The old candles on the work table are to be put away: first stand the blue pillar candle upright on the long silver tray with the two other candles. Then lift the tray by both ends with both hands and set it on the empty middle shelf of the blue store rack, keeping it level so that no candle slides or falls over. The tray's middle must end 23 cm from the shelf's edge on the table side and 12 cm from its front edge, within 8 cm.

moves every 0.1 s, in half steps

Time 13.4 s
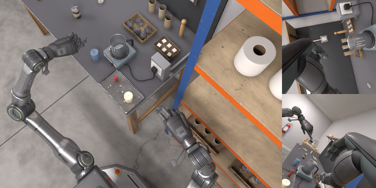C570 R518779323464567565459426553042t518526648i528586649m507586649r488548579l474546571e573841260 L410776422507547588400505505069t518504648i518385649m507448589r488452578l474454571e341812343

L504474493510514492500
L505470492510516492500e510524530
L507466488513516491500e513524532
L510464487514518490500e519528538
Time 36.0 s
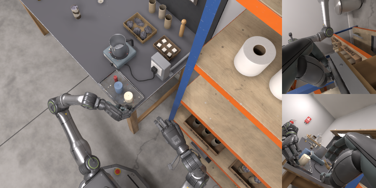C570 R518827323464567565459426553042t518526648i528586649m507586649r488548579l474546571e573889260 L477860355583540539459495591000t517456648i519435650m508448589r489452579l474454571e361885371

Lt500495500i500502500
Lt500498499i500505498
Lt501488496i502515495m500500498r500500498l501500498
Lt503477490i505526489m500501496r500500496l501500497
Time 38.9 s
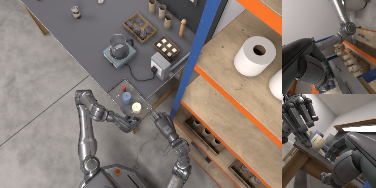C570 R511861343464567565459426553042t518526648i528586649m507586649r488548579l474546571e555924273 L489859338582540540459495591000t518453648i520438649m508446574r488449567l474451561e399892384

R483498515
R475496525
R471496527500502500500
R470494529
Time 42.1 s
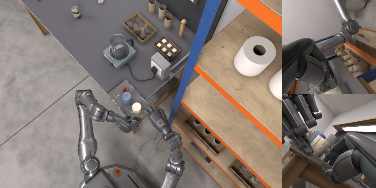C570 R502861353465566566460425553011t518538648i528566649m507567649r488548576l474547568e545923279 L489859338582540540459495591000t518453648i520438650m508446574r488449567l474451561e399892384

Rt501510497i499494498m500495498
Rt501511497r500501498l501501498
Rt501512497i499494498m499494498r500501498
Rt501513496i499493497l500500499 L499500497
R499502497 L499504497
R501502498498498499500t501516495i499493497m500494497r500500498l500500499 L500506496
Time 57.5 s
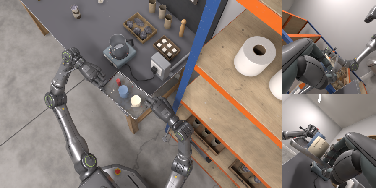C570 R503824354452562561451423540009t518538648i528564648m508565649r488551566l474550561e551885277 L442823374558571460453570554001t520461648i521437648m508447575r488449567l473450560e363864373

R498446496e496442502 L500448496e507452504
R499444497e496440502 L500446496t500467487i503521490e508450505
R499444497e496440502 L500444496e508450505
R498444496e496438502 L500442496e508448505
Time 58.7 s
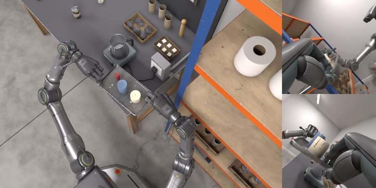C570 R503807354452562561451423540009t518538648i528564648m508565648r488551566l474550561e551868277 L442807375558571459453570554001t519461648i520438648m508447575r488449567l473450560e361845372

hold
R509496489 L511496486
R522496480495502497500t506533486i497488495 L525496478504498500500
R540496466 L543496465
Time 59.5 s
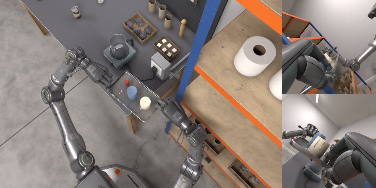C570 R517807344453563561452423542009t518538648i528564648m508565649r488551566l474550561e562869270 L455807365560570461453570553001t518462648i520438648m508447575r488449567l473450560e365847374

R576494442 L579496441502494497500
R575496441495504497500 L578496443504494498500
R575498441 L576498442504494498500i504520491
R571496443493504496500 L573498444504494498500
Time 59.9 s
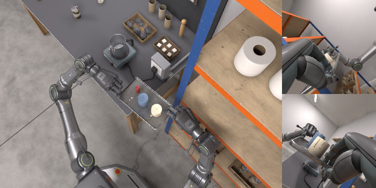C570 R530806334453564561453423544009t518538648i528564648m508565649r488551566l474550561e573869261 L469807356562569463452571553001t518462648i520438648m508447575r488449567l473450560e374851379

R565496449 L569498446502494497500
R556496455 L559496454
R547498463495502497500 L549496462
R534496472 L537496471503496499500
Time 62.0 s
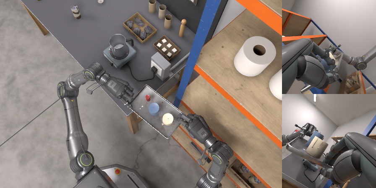C570 R542806325454565561453424545009t518538648i527563648m508567649r488551566l474550561e583867250 L482807347565568465452572550002t526463649i532439648m508447575r488449567l473450560e383853382

Re494492501 Le489484498
Re494492501 Le488482497
Re493492500 Le486480496
Re493492500 Lt500464485e484476495
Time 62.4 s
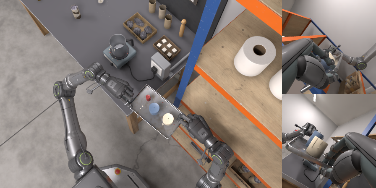C570 R542806325454565561453424545010t519538648i528563648m508567649r488551566l474550561e583867249 L482807347565568464452572550002t524463649i531439648m508447575r488449567l473450560e379849381

Re493490500 Le483474494
Re491490499 Le481474493
Re491490499 Lt501464485i493519490e481472493
R498500496e489490498 Le481470493
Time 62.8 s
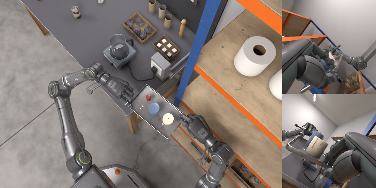C570 R543806325454565561454424546010t519537648i528563648m508567649r488551566l474550561e581867248 L482807347565567464452572550001t522462649i527439648m508447575r488449567l473450560e374844380

Re487490499 Li496518491e481470493
Re487490499 Li502514494e481470493
Re484490499 Le484470492
Re484490499 L500500496e484470492
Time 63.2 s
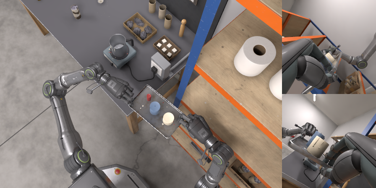C570 R543807325454565561454424546009t519538648i528563648m508566649r488551566l474550561e580866247 L481807347565568464453572551001t522462648i520440647m508447575r488449567l473450560e369837378

Re482490498 Le485470493
Re480488497 Le485470493
Re480488497 Le488472493
Re480488497 Le490474494
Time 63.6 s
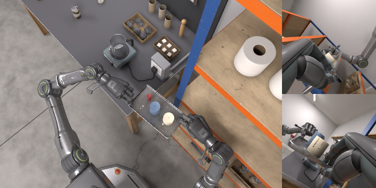C570 R543807325454565561454424546009t519538648i528563648m508566649r488551566l474550561e577865245 L482807347565568464453572551001t522462648i520440647m508447575r488449567l473450560e366831376

Re479488496 Le492476495
Re479488496 Lt502465485i502513495e494478494
Rt505533486i498492497m499493497e478486498 Le494480494
Re478486498 Le496482495
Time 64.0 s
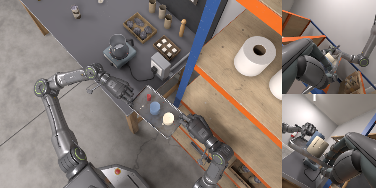C570 R543807325454565561454424546009t519538648i528563648m508566649r488551566l474550561e574864243 L482807347565567464453572551001t521462648i520440648m508447575r488449567l473450560e363827374

Re476486497 Le499484494
Re476484497 Le499484494
Re474484496 Le499486494
Re474482496 Le501488494
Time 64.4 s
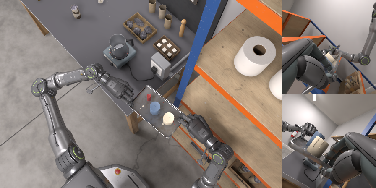C570 R543807325454565561454424546009t519538648i527563648m508566649r488551566l474550561e570862241 L482807347565567464453572551001t522462648i520440648m508447575r488449567l473450560e361823373

Re474482496 Le501488494
Re474482496 Le503490492
Re474482496 Le503492492
Re474480496 L499496497t501464485i503514494e504492493
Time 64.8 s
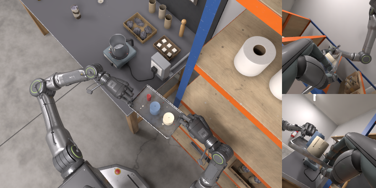C570 R543807325454565561454424546009t519538648i527563648m508566649r488551566l474550561e566860239 L481807347565567464453572551001t522462648i520440648m508447575r488449567l473450560e360821371

Re474480496 Le505494492
Re475478494 Le505494492
R497496498e475478494 Le506496490
Re475476494 Le507496488
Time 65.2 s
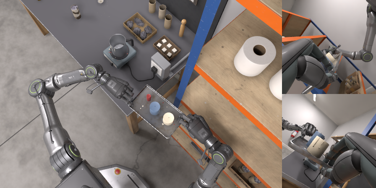C570 R543807325454565561454424546009t519538648i527563648m508566649r488551566l474550561e562858237 L481807347565567465453572551001t523461648i522439648m508447575r488449567l473450560e360819369

Re474476493 Le509496489
Re474474493 Le510498487
Re475476494 Lt498465485e509498489
Re479478496 Le509498489
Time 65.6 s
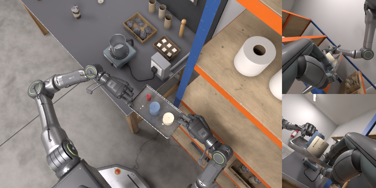C570 R543806325454565561454424546009t519538648i527563648m508566649r488551566l474550561e557854235 L481807347565567465453572550001t523461648i522439648m508447575r488449567l473450560e360818366

Re482482498 L500496496e510498492
Re486482500 Le510498492
Re486482500 Le510498495
R497496498e487484501 Le510500495
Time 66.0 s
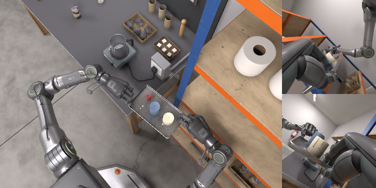C570 R543807325454565561454424546009t519538648i527563648m508566649r488551566l474550561e555852233 L481807347565567465453572550001t523461648i522439648m508447575r488449567l473450560e360817364

Rt505533486i499493497m499492497e489484503 L500496496e510500495
Le509500496
hold
Re495490504 Le510500499
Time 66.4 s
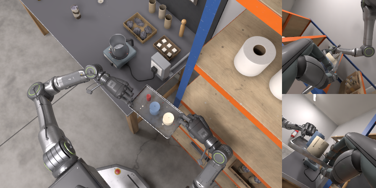C570 R542807325454565561454424546009t519538648i528563648m507566649r488551566l474550561e553850232 L481806347565567465453572550001t523461648i522439648m508447575r488449567l473450560e360817363

hold
hold
Lt497465485i501515493
hold
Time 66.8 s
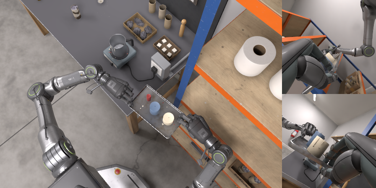C570 R543807325454565561454424546009t519538648i528563648m507566649r488551566l474550561e553850232 L481807347565567465453572551000t521461648i520439648m508447575r488449567l473450560e360817363

hold
R508496491 L514496490
R523496482 L527498479504498500500
R542498470495502497500 L547500466504496500500
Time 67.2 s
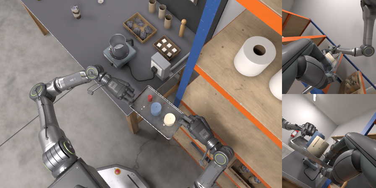C570 R545807324454565561454424546009t519538648i528564648m507566649r488551566l474550561e554850231 L484807345565567465453572551000t521461648i520439648m508447575r488449567l473450560e363819363

R559500459t503533486i499493498 L564500455506494499500
R571502450 L577500444506492499500
R582502445495500497500 L586500438504490498500
R586502441495500497500 L592502435504490498500
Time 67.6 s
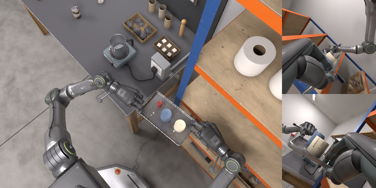C570 R558808315454566560454425548009t518538648i528563648m507566649r488551566l474550561e564847221 L496808337568566468452573549000t520461648i520439648m508447575r488449567l473450560e377833361

R591502441495502497500 L596500437504490498500
R593502445495502497500 L598502441507490497500
R595504451493502496500 L601502448507488497500
R599504463 L605504457507488497500
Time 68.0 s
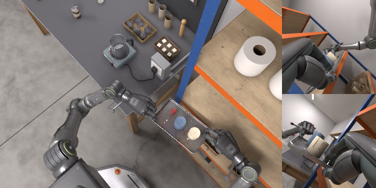C570 R574809306454567559455426549009t518538648i528563648m507566649r488551566l474550561e575842210 L513809327571565473452573548001t520461648i520439648m508447575r488449567l473450560e402850352

R599506474493502496500 L606504470507488497500
R599506489 L607508484507488497500
R599508500 L606508496508488495500
R596508508496502495500 L604510504508486495500
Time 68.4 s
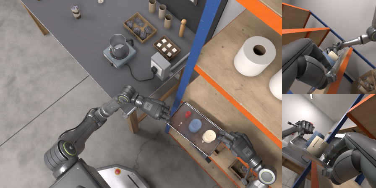C570 R592811304454567558456426550009t518538648i528563648m507566649r488551566l474550561e583834206 L531811325574563478451574547000t519461648i520439648m508447575r488449567l473450560e426859340

R592508515 L601510509508488495500
R582508520494502494500 L590510514507490497500t499465485i503516493
R570506525 L578510518506492499500
R556508528494502491500 L565514524503492499500
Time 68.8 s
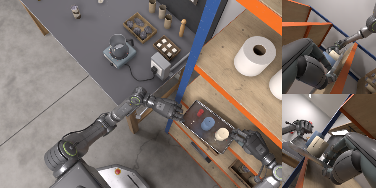C570 R607813308454567558456426551009t518538648i528563648m507566649r488551566l474550561e589824211 L546813328577562483451574546001t519461648i520439648m508447575r488449567l473450560e440861332

R548508532 L557514529501494498500
R542508535494502491500 L553516533501496498500
R537508535 L547516534501498498500
R529508532494500491500 L539518529501498498500
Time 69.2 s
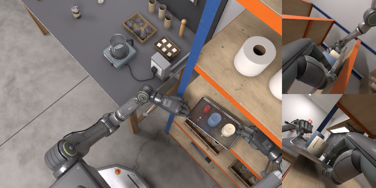C570 R616815313455569557455427552009t518538648i528563648m507566650r488551566l474550561e591813219 L554817334578560483452576544000t519461648i520439648m508447575r488449567l473450560e445859331

R520508524495500490500 L531518522
R508508517 L520516513501498498500
R501506510494502491500 L513514506
R497506505 L506514501
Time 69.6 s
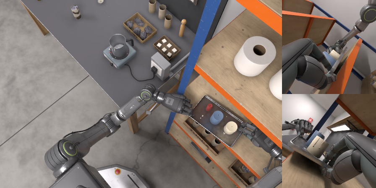C570 R619817316457571556454429554009t518538648i528563648m507566650r488551566l474550561e592807224 L557820336579558483453577543000t519461648i520439648m508447575r488449567l473450560e446859330

R495506504495500492500 L504514500500498500500
R493508503495500492500 L504514500
R492508502495500492500 L503514499500498500500
R492506502 L501512498
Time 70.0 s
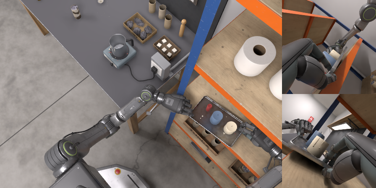C570 R619819316458572555453430554009t518538648i528563648m507566650r488551566l474550561e592806225 L558823337580557482454578542000t519461648i520439648m508447575r488449567l473450560e445861329

R492504502495500492500 L502508497
R492502502t505533486i499494498m500491496 L502504497502500501500
hold
L503502499
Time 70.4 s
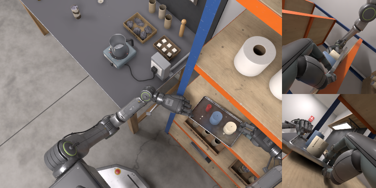C570 R619819316458572555452431554009t518538648i528563649m508567649r488551566l474550561e592806225 L557824336580556482455578542000t519461648i520438648m508447575r488449567l473450560e444861328

hold
hold
R497500498t502517495i499497499m499495498
R500496496t501500500i499500500m500499500 L503500499502498504500
R501494494t500499500i500501500m500501500 L503500499504498505500
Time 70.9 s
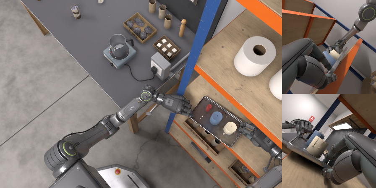C570 R620819316458573555452431554011t518537648i528564649m507567649r488551566l474550561e592805226 L558824337580557482454578542000t518460648i520438648m508447575r488449567l473450560e444861328

R501494494
R501494494 L499496497506498506500
R500492496t500500499i500502500m500501500
R500492496t500496499i500505500m500504500 L498496496506498506500
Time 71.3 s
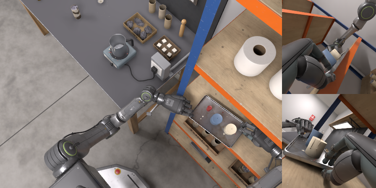C570 R620818315459574554451433555016t517534648i528565648m508570650r488551566l474550561e592805225 L558824336580558483453577543000t517459648i520437648m508447575r488449567l473450560e445861328

R500490496t501494499i500511500m500510499r500498505l500498504 L497496498506500506500t502467485i503519492
R501492494t501494500i500512500m500510499r500498504 L497496498506500506500
R501494494i500508501m500506500r500498508l501498507 L497496498506500506500
R504498490t500500501i500504501r500499505 L498496499505498508500
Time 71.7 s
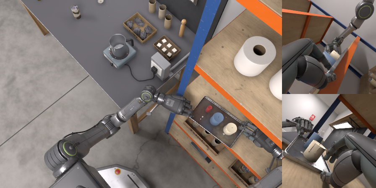C570 R621818315460574554451433555032t518529647i528578649m508580649r488549573l474547567e592803225 L558824336578560484451575545000t518458648i520437649m508447575r488449567l473450560e446860328

R506498490t500502500m500499500r500500504l500500503 L498496499505498508500
R507498488t500502501m500499500r500500502l500500502
R507494485r500500502l500500502 Lt500475490i503515494
R504482479t499502500r500500502 L498498499503500502500t500491497i501505498
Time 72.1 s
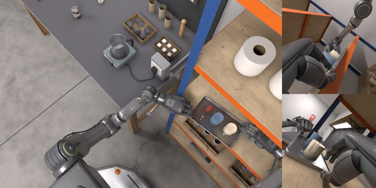C570 R623817313460574554451433556030t518531648i528578649m508579649r488549577l474547570e593802225 L558823336577562485450574545000t519459648i520436649m508447575r488449567l473450560e446860329

R501468472t499499500i500503500m500502500r500500502 L498496499t500501500i500499500
R492458464500502496500t500495500i500506500m500506500r500499502l501499501 L497494498
R483454459500504493500t500495500
R471464456499506487500t500497500 Lt499499499i499498500
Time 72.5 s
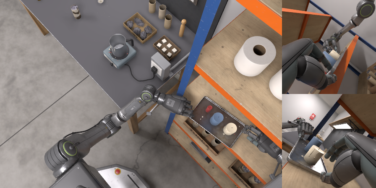C570 R623811307463576554450435557040t518527648i528584649m508584649r488548579l475546571e594806219 L557823336577563486449573546003t519463648i520436649m508447575r488449567l473450560e447860329

R460478458498508485500 Lt499500499i499496500
R452492463497508482500 Lt499504499i499491500m500501503r500502503l501502502
R447496464498508480500 Lt499506499i499488500m500500505r500503504l500501503
R441498463499510476500 Lt499510500i499486501m500503507r500502508l501502506
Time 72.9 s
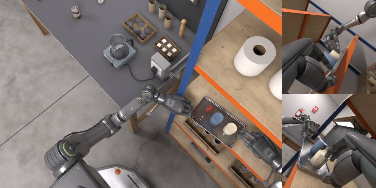C570 R616810301475580554445442561040t518527648i528584649m508585649r488548579l475546571e594816207 L557823336577563486449573546014t518468647i519425648m508447579r488451570l474451563e447860329

R433500460498510473500 Li499488501m500501508r500501506l501501504
R428502457497512470500 Lt500504500l501503504
R423502454498514468500 Lm500498504r500500502l501502503
R417504455498514466500 L495498497t500499500m500500503r500500502l501501503
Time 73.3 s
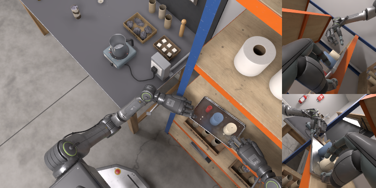C570 R606811294492584554441452566040t518527648i528584649m508585649r488548579l475546571e591826196 L557823336577563486449573546024t518474648i518415649m508448586r488452575l475454568e447859329

R412508464497514463500 L483496489m500500503r500500502
R409510479496516462500 L469492481r500500502l500499502
R410512500494516464500 L455488477
R415512520496514465500 L443484474
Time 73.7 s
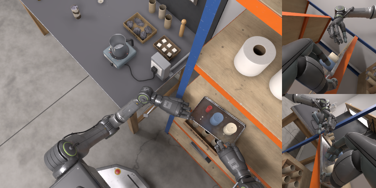C570 R591813290520584551439470573040t518527648i528584649m508585649r488548579l475546571e585836193 L552822333577563486449573546023t518473648i518415649m508449588r488452578l475453571e444861328

R420514542495514466500 L429478474
R424516554495514466500 L416474476
R429514562496514469500 L412470478
R433514562496512472500 L410470482
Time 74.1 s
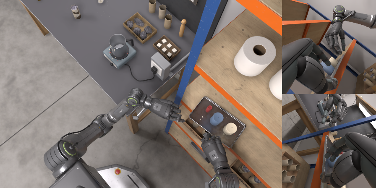C570 R581816298537580547440482578040t518527648i528584649m508585649r488548579l475546571e570846213 L541818330577563486449573546023t518473648i518415649m508448588r488452578l475453571e435863330

R438516558495510474500 L411468480
R444520555496510476500 L409468479
R457522542497508482500 L414472479
R474522531 L425476481
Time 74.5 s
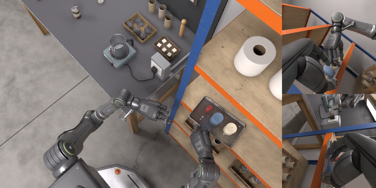C570 R571819308552574543444492582040t518527648i528584649m508585649r488548579l475546571e547852233 L524813327577563486449573546023t518473648i518415649m508448588r488452578l475453571e421862337

R488516516 L443480486
L462486488
R500504500 L479490492
hold
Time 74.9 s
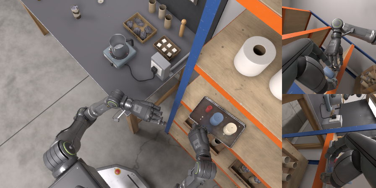C570 R571821310553574542444493583040t518527648i528584649m508585649r488548579l475546571e541854236 L517811325577563486449573546023t518473648i518415649m508448588r488452578l475453571e411859342

hold
hold
R511498502502500501500
R520500506504500505500
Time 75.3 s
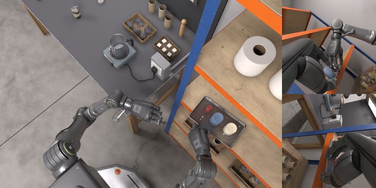C570 R571821311552574543444492582040t518527648i528584649m508585649r488548579l475546571e542854236 L517810325577563486449573546023t518473648i518415649m508448588r488452578l475453571e411859342

R527500514
R528500520
R526498523
R523498524503500499500
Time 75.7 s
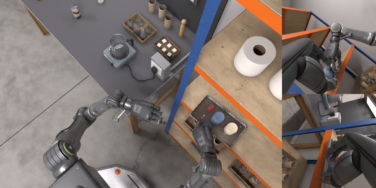C570 R576821314551574543444490582040t518527648i528584649m508585649r488548579l475546571e546852234 L517811325577563486449573546023t518473648i518415649m508448588r488452578l475453571e411859342

R522496525
R522498525 L499498497
R524498526
R523498524
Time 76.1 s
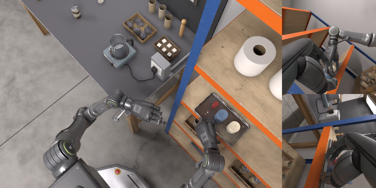C570 R580821319551574544444490582040t518527648i528584649m508585649r488548579l475546571e548850235 L517810325577563486449573546023t518473648i518415649m508448588r488452578l475453571e411859342

R523498524
R523498524
R524500526i500501500
R522500525
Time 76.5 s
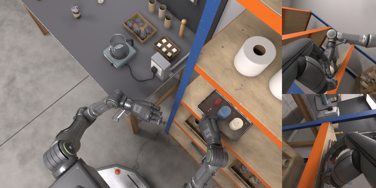C570 R584821324551574544444489582040t518526648i528584649m508585649r488548579l475546571e551848236 L517810325577563486449573546023t518473648i518415649m508448588r488452578l475453571e411859342

R520500522
R515500517
R511500509
R503498502t499501499
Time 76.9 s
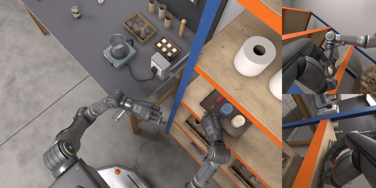C570 R586821327551574544444489582040t518526648i528584649m508585649r488548579l475546571e553846237 L517811325577563486449573546023t518473648i518415649m508448588r488452578l475453571e411859342

R491496487
R479492473
R470484453
R468478438t501499501
